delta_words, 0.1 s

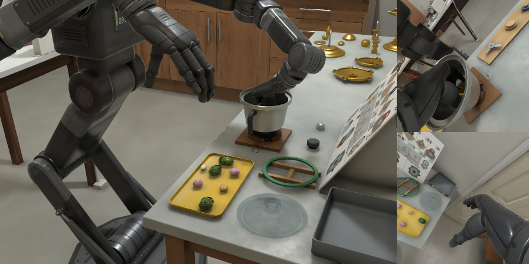R -42 265 694, 0 100 0, 90 0 -44, 96, tips 15 -12 123, 21 106 124, 4 106 125, -13 107 122, -28 104 102. L 181 520 1098, -4 100 -3, 77 1 -64, 20, tips 12 -22 124, 17 -69 125, 7 -45 62, -10 -43 56, -22 -42 51. Base. Camera 584, -1 46 89, 100 3 0

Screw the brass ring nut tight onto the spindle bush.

R right 0 L left 4 down 1 near 4 tipaway 0 close 15t500491498i501510498m500500501r500500500l500500500 B500500500
